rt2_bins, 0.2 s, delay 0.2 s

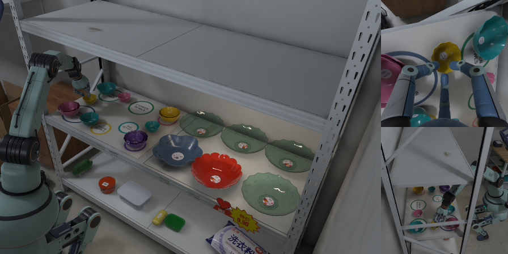R 614 326 84, 37 11 -92, 69 -70 19, 24, tips 0 -20 146, 17 10 146, -17 10 147. Base. Camera -516 -1087 1070, 70 42 -58, 53 -85 4

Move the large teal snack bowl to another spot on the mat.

0 156 128 126 131 120 124 212 128 128 128 128 128 128 128 128 128 128 128 128
